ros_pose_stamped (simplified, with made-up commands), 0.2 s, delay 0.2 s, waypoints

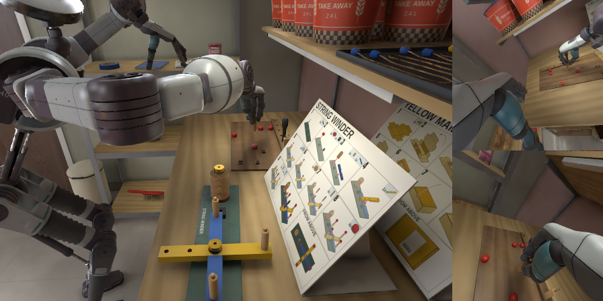R 764 -267 1019, 16 10 -98, 83 53 19, 5, tips 22 44 152, 34 67 154, 9 70 154. L 509 15 1203, 0 0 -100, -100 0 0, 119, tips 21 14 152, 30 -130 154, 6 -130 154. Camera 270 -1134 1406, 35 81 -47, 91 -41 -2
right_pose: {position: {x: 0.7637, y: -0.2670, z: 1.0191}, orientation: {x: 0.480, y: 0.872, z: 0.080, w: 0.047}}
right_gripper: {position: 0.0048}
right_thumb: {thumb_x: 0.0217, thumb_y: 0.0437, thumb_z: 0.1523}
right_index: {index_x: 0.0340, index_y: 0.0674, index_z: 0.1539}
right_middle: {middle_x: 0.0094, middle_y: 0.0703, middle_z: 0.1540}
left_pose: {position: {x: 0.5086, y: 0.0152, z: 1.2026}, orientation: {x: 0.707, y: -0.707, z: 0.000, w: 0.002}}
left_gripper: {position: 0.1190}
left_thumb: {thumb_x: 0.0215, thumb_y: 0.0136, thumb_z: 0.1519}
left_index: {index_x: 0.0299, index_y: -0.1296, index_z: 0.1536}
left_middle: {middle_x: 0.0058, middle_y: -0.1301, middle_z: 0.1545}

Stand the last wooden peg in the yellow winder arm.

right_pose: {position: {x: 0.6685, y: -0.3379, z: 1.0223}, orientation: {x: 0.465, y: 0.881, z: 0.075, w: 0.039}}
right_gripper: {position: 0.0000}
right_thumb: {thumb_x: 0.0225, thumb_y: 0.0530, thumb_z: 0.1498}
right_index: {index_x: 0.0329, index_y: 0.0633, index_z: 0.1527}
right_middle: {middle_x: 0.0090, middle_y: 0.0653, middle_z: 0.1519}
left_pose: {position: {x: 0.5084, y: 0.0152, z: 1.2029}, orientation: {x: 0.707, y: -0.707, z: 0.000, w: 0.000}}
